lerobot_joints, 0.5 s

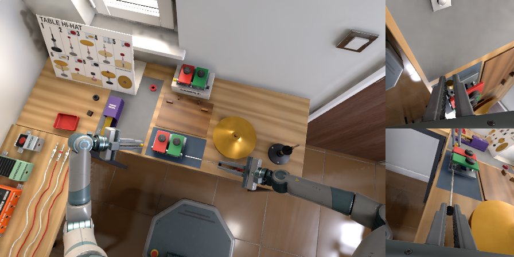R joints 68 44 -118 110 -9 3 -131, 470 -29 30, 10 86 -50, 98 1 21, 13. L joints -4 28 21 110 72 -96 -96, 466 356 31, 30 -62 -72, 93 1 37, 13. Torso joints 754. Base. Camera 313 74 1051, 27 6 -96, 25 -97 1
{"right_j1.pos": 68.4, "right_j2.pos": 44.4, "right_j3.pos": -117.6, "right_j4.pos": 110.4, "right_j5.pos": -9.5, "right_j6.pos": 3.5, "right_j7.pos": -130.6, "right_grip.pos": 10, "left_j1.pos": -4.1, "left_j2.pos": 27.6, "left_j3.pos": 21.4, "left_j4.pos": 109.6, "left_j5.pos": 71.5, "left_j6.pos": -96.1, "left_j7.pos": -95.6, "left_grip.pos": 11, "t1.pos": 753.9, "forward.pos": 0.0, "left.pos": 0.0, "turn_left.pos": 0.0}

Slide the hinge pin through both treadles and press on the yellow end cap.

{"right_j1.pos": 68.3, "right_j2.pos": 43.0, "right_j3.pos": -117.4, "right_j4.pos": 110.4, "right_j5.pos": -9.4, "right_j6.pos": 2.2, "right_j7.pos": -130.2, "right_grip.pos": 0, "left_j1.pos": -4.1, "left_j2.pos": 27.6, "left_j3.pos": 21.4, "left_j4.pos": 109.6, "left_j5.pos": 71.6, "left_j6.pos": -96.1, "left_j7.pos": -95.7, "left_grip.pos": 0, "t1.pos": 754.0, "forward.pos": 0.0, "left.pos": 0.0, "turn_left.pos": 0.0}
